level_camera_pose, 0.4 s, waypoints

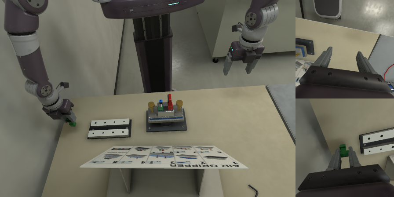R -413 640 372, 0 100 0, 100 0 -3, 26. L 300 526 489, 0 100 -1, 100 0 0, 76. Base. Camera 719, -8 81 58, 99 10 0
R397660343500600500600500497026 L575632372500600499600500500076 B500500500

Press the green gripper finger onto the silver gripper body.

R429646343500600500592500539000
